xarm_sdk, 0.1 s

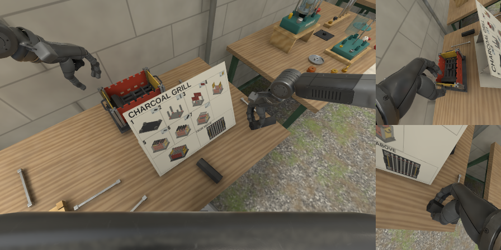R 439 -283 870, -42 -13 -90, 85 28 -44, 29, tips 15 23 124, 24 66 126, 7 67 126, -10 41 57, -21 41 51. L 441 300 1103, 0 0 -100, -92 40 0, 40, tips 15 -20 124, 24 -74 125, 6 -75 126, -10 -40 66, -21 -39 60. Base. Head 0 58. Camera 62 1 1457, 53 0 -85, 0 -100 0
right.set_servo_cartesian([438.7, -282.8, 869.8, -153.7, -0.2, 108.0])
right.set_gripper_position(256)
right.move_thumb(15.2, 22.5, 124.4)
right.move_index(24.1, 66.0, 125.7)
right.move_middle(6.8, 66.9, 125.6)
right.move_ring(-9.5, 41.1, 57.1)
right.move_little(-21.4, 40.9, 51.3)
left.set_servo_cartesian([440.9, 299.9, 1103.1, 180.0, 0.0, -113.5])
left.set_gripper_position(351)
left.move_thumb(15.1, -19.7, 124.5)
left.move_index(24.1, -74.1, 125.4)
left.move_middle(6.3, -74.6, 125.7)
left.move_ring(-9.6, -40.0, 65.9)
left.move_little(-21.0, -39.1, 59.6)
base.move(0.0, 0.0, 0.0)
head.move(0.1, 58.1)

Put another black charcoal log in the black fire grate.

right.set_servo_cartesian([448.8, -292.1, 929.8, -153.8, -0.7, 112.5])
right.set_gripper_position(126)
right.move_thumb(17.0, 40.2, 120.3)
right.move_index(22.7, 56.7, 123.4)
right.move_middle(6.0, 58.6, 122.1)
right.move_ring(-10.5, 42.1, 56.1)
right.move_little(-21.2, 41.0, 50.9)
left.set_servo_cartesian([440.6, 299.8, 1103.3, 180.0, 0.0, -113.5])
left.set_gripper_position(354)
left.move_thumb(15.2, -19.6, 124.5)
left.move_index(24.1, -74.2, 125.3)
left.move_middle(6.3, -74.7, 125.7)
left.move_ring(-9.7, -39.9, 65.9)
left.move_little(-20.7, -39.1, 59.7)
base.move(-0.2, 0.1, 0.0)
